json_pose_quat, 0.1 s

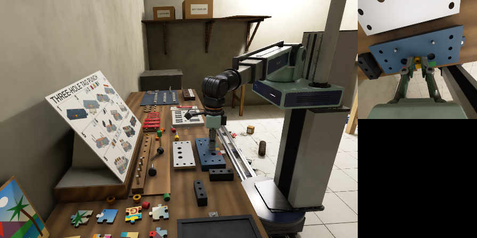R 498 387 49, 2 0 -100, -17 -98 0, 16. Base. Camera 648 1079 443, -3 -93 -37, -100 5 -3
{"arm": {"position": [0.498, 0.387, 0.049], "rotation": [0.001, 0.996, -0.087, 0.008], "gripper": 0.016}, "base": [0.000, 0.000, 0.000]}

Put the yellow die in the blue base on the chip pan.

{"arm": {"position": [0.498, 0.387, 0.045], "gripper": 0.027}}
